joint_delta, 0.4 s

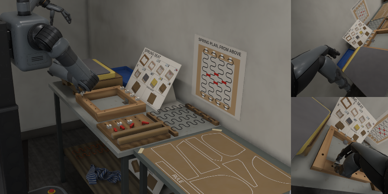R joints 38 12 -88 104 3 -106 114, 375 90 69, 0 -1 -100, 94 -33 1, 6, tips 16 30 123, 25 61 124, 6 45 64, -14 43 56. L joints -5 55 48 117 89 -95 -22, 431 489 392, 16 -7 -98, -86 49 -18, 96, tips 17 13 122, 29 -106 123, 6 -107 125, -18 -107 121. Torso joints 759. Base. Camera -582 -1996 960, 52 77 -38, 83 -56 1

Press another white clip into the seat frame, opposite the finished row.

R502484492475494486506494t506525491i498475489m500500500r500500500 Lt500500500 B500500500
